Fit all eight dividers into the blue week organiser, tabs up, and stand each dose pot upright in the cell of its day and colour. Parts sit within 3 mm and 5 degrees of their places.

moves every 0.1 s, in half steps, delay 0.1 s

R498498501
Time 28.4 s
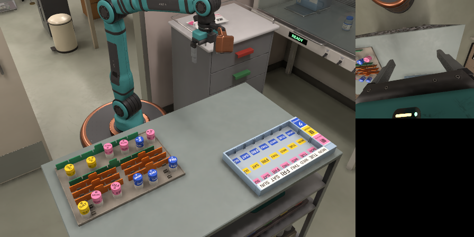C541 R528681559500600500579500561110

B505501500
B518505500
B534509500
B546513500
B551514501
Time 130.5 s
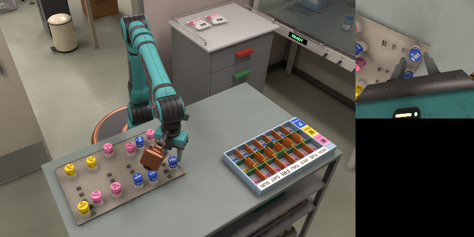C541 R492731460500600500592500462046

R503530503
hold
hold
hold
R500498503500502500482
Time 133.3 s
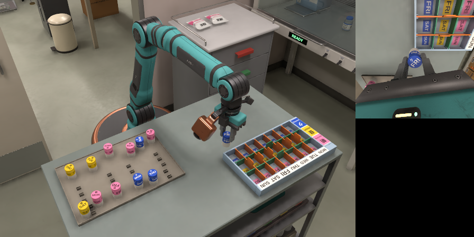C541 R549718475499600500566500425033

R621502535500526500500
R603506530500522500500
R579510524502518499500
R544508514
hold
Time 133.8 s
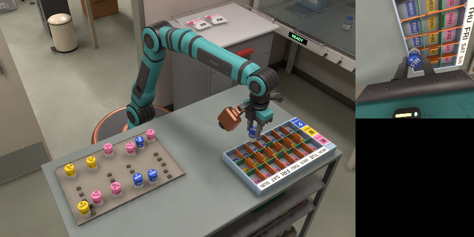C541 R571719482499600500553500415033

hold
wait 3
R497498500
hold
R497498500
R497498500
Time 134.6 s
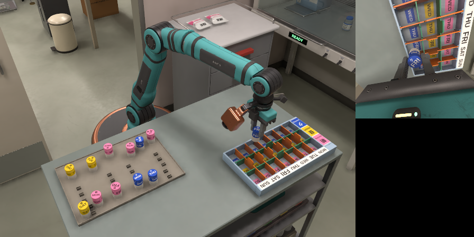C541 R573720482500600501552500414033

hold
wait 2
R498528501
R500556500
R500576500
R500570500
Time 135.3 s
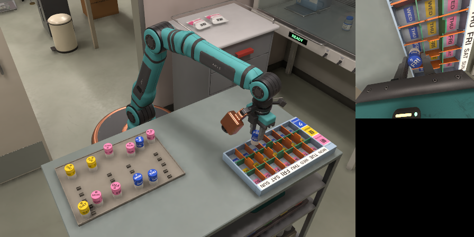C541 R573728482500600501552501415033

R498550501
R498530501
R498512501
hold
hold
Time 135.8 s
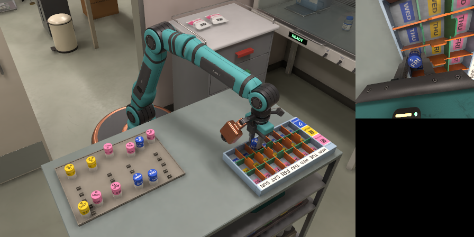C541 R573736482500600500552500414033

R498498501500500500513
hold
hold
R498498501
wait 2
R492472499
R479448494
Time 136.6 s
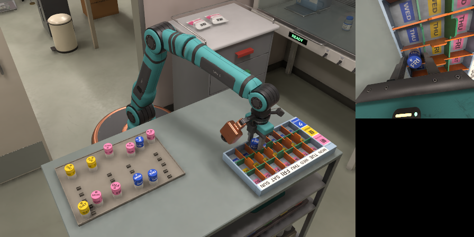C541 R573735482500600501552500415046

R446438483
R414452471
R389472461
R381486458
R381496458
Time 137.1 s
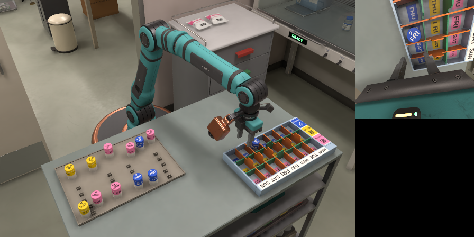C541 R556726475500600501552500415046

R381498458
R380496459
R378498457
R378498457
R380498459
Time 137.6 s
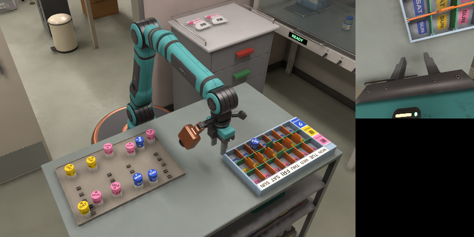C541 R532726466501600501552500415046

R380496459
R381496458
R381498458
R381498458
R382498459
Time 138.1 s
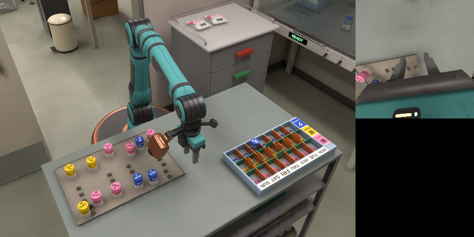C541 R506726456501600501552500415046

R382498459
R382498459
R386500461
R406506468
R431514478
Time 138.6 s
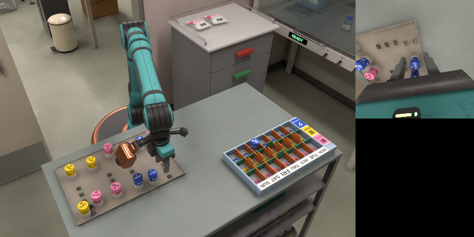C541 R478727446501600501552500415046

R461512489
hold
R496498501498500501500
hold
hold
hold
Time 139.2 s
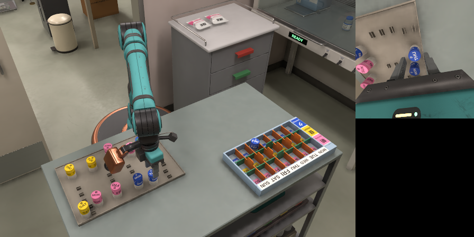C541 R473729444500600500552500414046

R503496503
R504496505
hold
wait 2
R500508503
R501516504
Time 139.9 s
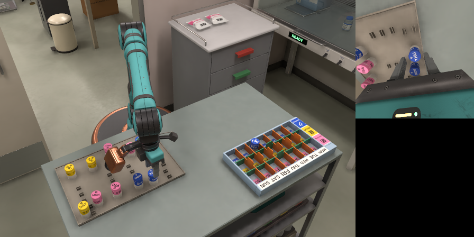C541 R474729445500600500552500414046

R500520503
R501512504
R500506503
hold
hold
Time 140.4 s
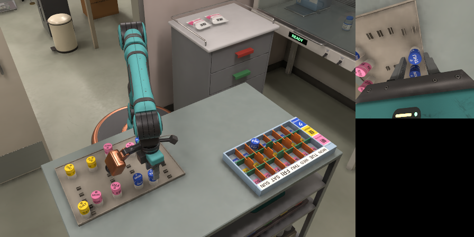C541 R474732445500600500552500414046

R501496502500500500482
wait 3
R500498503500500500495
hold
hold
R504468505
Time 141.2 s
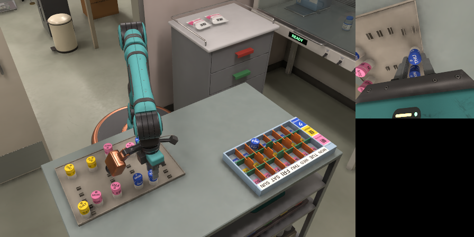C541 R474732445500600501552500414033

R511438506
R536414517
R565412529
R595432539
R609452546
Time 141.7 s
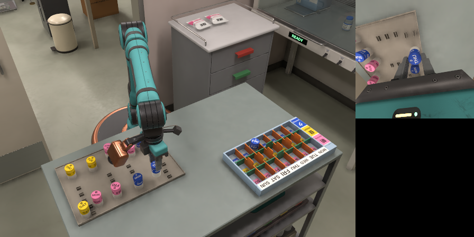C541 R479721446500600500552500414033

R619476548
R621488551
R623496550
R623498550499500498500
R623498550
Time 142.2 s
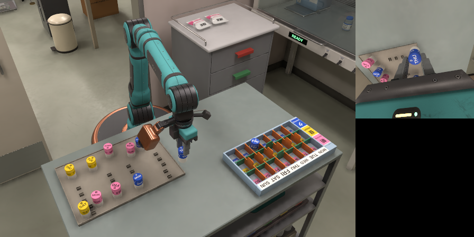C541 R507715458499600500552501414033

R624498551
R624496551
R623498550
R623498550
R620498549
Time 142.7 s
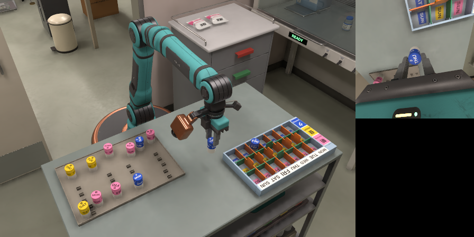C541 R531714467500600500552500414033

R621496551
R620496549
R623498550
R621500548
R620500549
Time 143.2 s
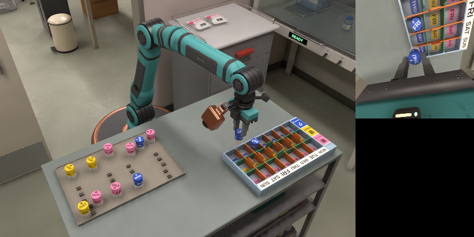C541 R558714478500600500552500414033

R616500548
R599506541
R574510531
R541510517
R515502508
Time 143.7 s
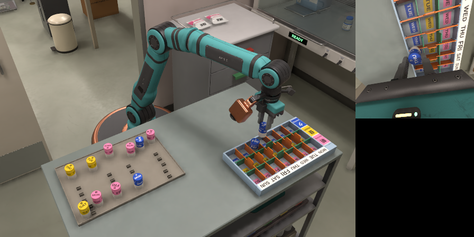C541 R582716488499600500552500414033

hold
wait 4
R497498500
R496498498
hold
hold
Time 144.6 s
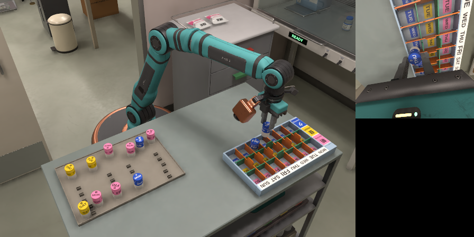C541 R584717488500600500552500414033

hold
R498526501
R498556501
R498576501
R498570501
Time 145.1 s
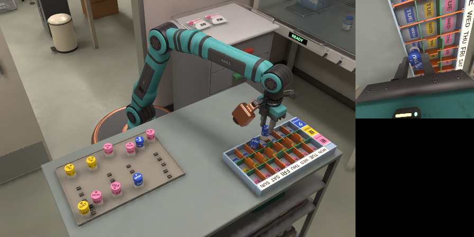C541 R584723488500600500552500414033

R497550503
R497530503
R498512501
hold
hold
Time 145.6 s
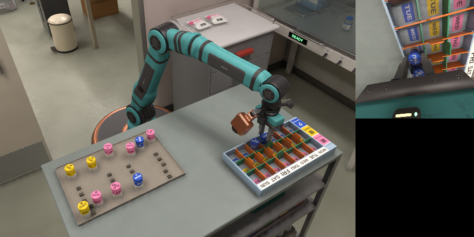C541 R584732488500600500552500414033

R498498501
hold
R498498501500500500513
hold
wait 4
R476478503
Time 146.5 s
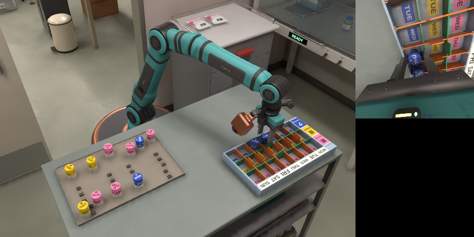C541 R584732488500600500552500414046

R451462505
R414456508
R389468512
R372484511
R366492513
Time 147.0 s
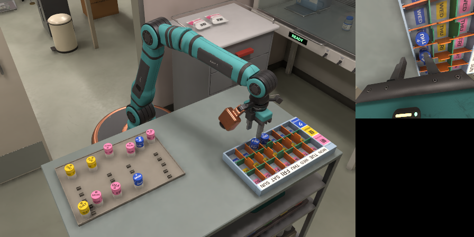C541 R567726490500600500552500414046

R366496513
R366498513
R367498512
R366498513
R366496513
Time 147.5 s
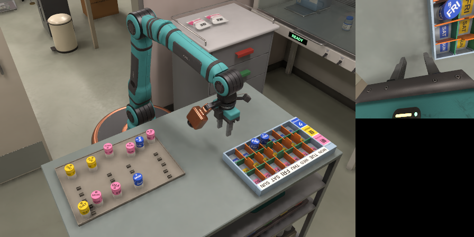C541 R537726492501600500552500415046

R366496513
R367498512
R367498512
R369498514
R367496515
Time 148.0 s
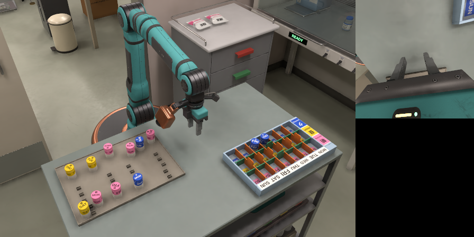C541 R511726494501600500552500414046

R367498515
R366498513
R367498512
R373502512
R393508511
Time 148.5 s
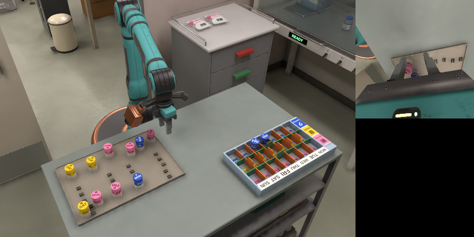C541 R479726497501600500552500414046

R419514510
R454510505
R479504503
hold
hold
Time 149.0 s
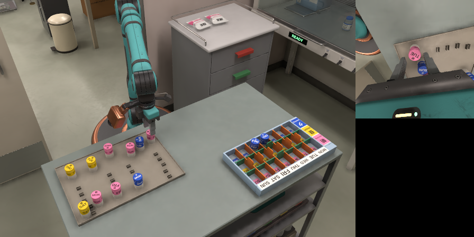C541 R468729498500600500552500414046

hold
hold
hold
R503498503
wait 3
R501520504
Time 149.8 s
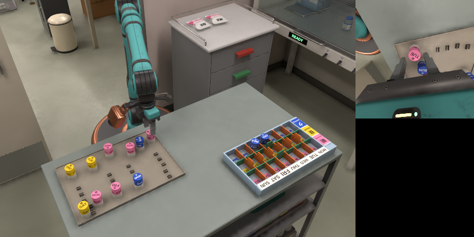C541 R468729498500600500552500414046

R504538505
R504542505
R503528503
R500512503
hold
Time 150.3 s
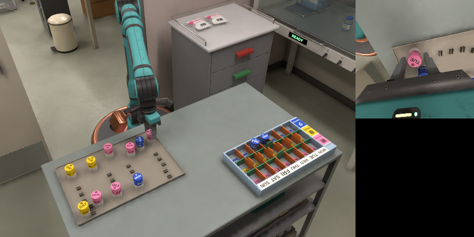C541 R469735498500600500552500414046

hold
R500498503500500500482
hold
hold
hold
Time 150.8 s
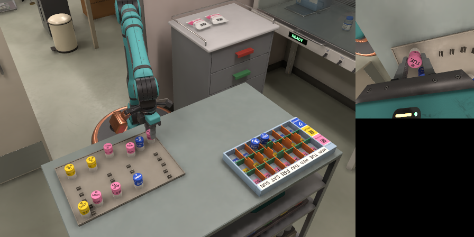C541 R469736498500600500552500414033

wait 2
R504468502
R511440501
R539414496
R567414492
R599432486
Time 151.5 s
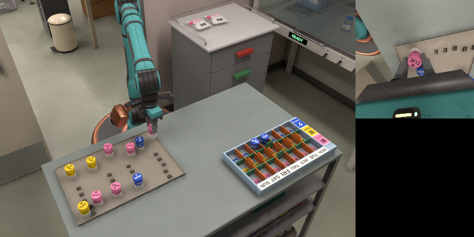C541 R473726498500600500552500414033

R616454484
R627476482
R629490481
R630496482
R630498482
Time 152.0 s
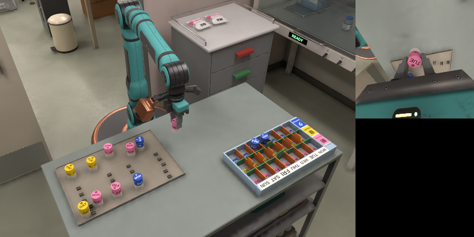C541 R498718494499600500552500414033

R630498482
R630498482
R629500481
R629500481
R629500481
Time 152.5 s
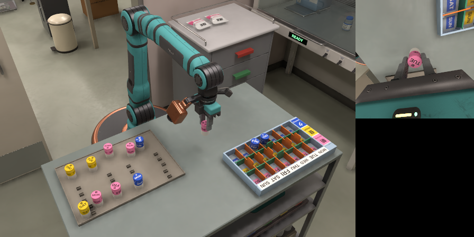C541 R530718489499600500552500414033

R630498482
R629498483
R629498483
R629498481
R629498481
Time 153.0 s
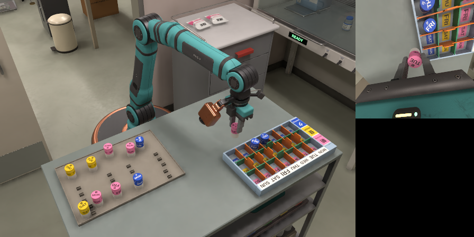C541 R559718485499600500552500414033

R629498481
R627500482
R627498482
R627498482
R629498481
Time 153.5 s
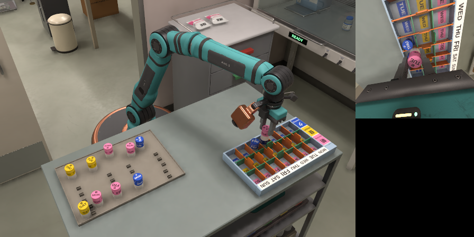C541 R588718481499600500552500414033

R629500481
R627500482
R622502482
R603506485
R577512488
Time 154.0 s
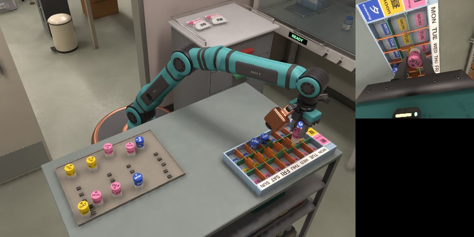C541 R613718477499600500552500414033

R542508493
hold
R500496500
hold
hold
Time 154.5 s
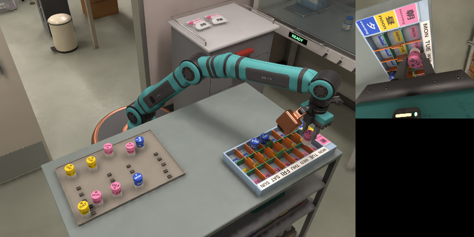C541 R621720476500600500552500414033

hold
hold
R496496498
R493496498
hold
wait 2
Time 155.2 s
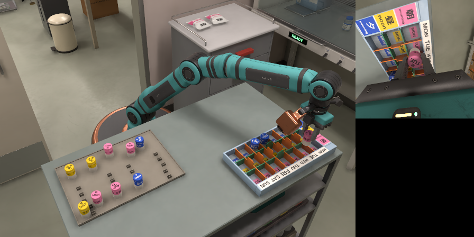C541 R621720476500600500552500414033

hold
R498526501
R498556501
R497576503
R496568501
R496548501
